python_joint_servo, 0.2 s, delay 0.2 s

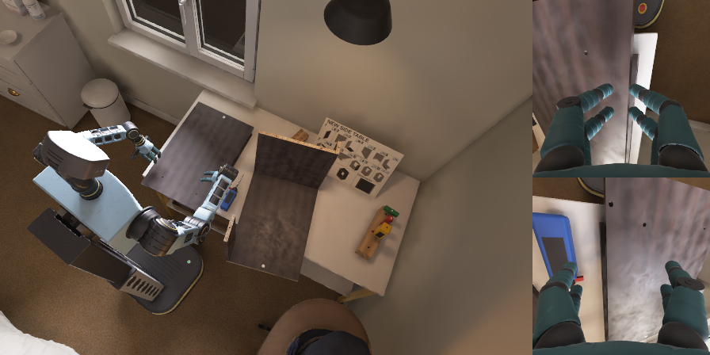R joints 19 3 -16 66 -151 83 87, 469 -99 849, -6 35 -93, -23 91 35, 112, tips 18 -66 131, 19 66 131, -19 66 131, -19 -66 131. L joints 7 42 -35 82 61 -59 -67, 394 251 810, 6 -34 -94, -17 92 -34, 20, tips 18 18 132, 19 -19 131, -19 -19 131, -19 19 131. Torso joints 875. Base. Camera 5 -589 2448, 37 18 -91, 59 -80 8
right.servo_j([0.340, 0.050, -0.277, 1.153, -2.639, 1.449, 1.523])
right.gripper.move(0.112)
right.move_thumb(0.018, -0.066, 0.131)
right.move_index(0.019, 0.066, 0.131)
right.move_middle(-0.019, 0.066, 0.131)
right.move_ring(-0.019, -0.066, 0.131)
left.servo_j([0.115, 0.727, -0.605, 1.438, 1.068, -1.027, -1.178])
left.gripper.move(0.020)
left.move_thumb(0.018, 0.018, 0.132)
left.move_index(0.019, -0.019, 0.131)
left.move_middle(-0.019, -0.019, 0.131)
left.move_ring(-0.019, 0.019, 0.131)
torso.move(0.875)
base.move(0.000, 0.000, 0.000)

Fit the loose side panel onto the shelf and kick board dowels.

right.servo_j([0.312, 0.046, -0.260, 1.157, -2.666, 1.439, 1.562])
right.move_thumb(0.018, -0.067, 0.131)
right.move_middle(-0.019, 0.067, 0.131)
left.move_index(0.019, -0.018, 0.131)
left.move_middle(-0.019, -0.018, 0.131)
